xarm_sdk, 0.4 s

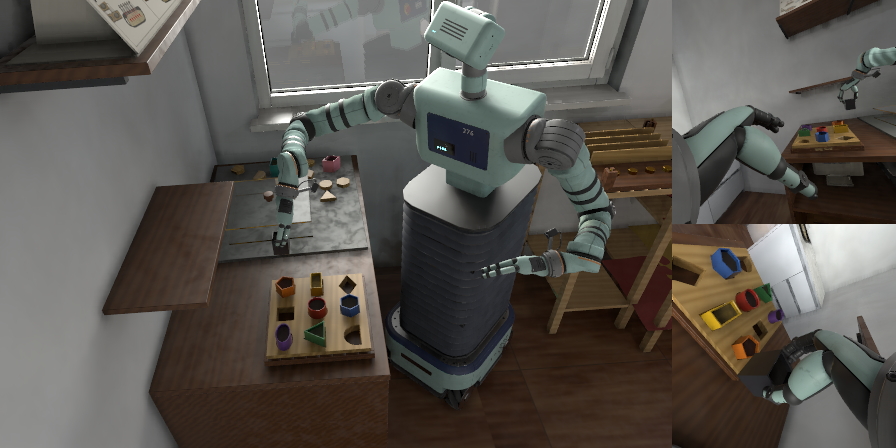R 561 -258 168, 24 -25 -94, 73 69 0, 37, tips 13 13 104, 21 63 105, 6 63 105. L 309 248 163, 27 -74 -62, -84 14 -53, 81, tips 13 10 103, 18 -89 104, 3 -90 105. Base. Camera 1148 553 1005, -55 -55 -63, -68 74 -6
right.set_servo_cartesian([561.3, -257.9, 167.9, -180.0, 20.1, 133.5])
right.set_gripper_position(393)
right.move_thumb(12.9, 13.2, 104.5)
right.move_index(20.6, 62.9, 104.9)
right.move_middle(6.0, 63.2, 104.8)
left.set_servo_cartesian([309.0, 248.4, 163.1, -139.4, -35.7, -125.9])
left.set_gripper_position(850)
left.move_thumb(12.8, 10.3, 103.3)
left.move_index(17.8, -89.0, 104.3)
left.move_middle(3.4, -89.5, 105.2)
base.move(0.0, 0.0, 0.0)

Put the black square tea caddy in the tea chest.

right.set_servo_cartesian([560.1, -250.4, 166.0, -179.9, 20.0, 134.9])
right.set_gripper_position(236)
right.move_thumb(14.9, 38.5, 98.3)
right.move_index(19.1, 49.8, 102.2)
right.move_middle(5.2, 50.9, 101.0)
left.set_servo_cartesian([308.7, 248.2, 163.2, -139.3, -35.6, -125.9])
